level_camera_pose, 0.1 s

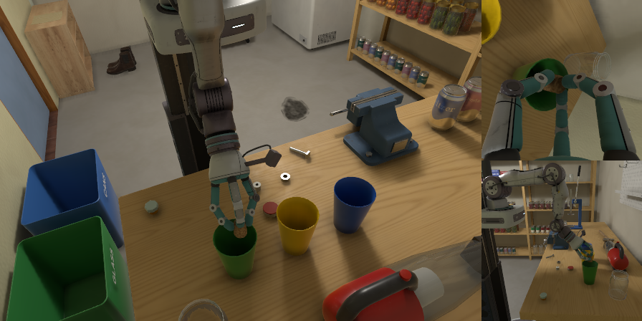R -34 461 329, 17 68 -72, -77 -37 -53, 15, tips 0 -17 123, 7 4 119, -15 9 122. Camera 609, -5 69 73, 100 7 0
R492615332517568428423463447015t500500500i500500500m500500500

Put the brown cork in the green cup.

R491616329516568428423463448000t500508496i499499499m510493495
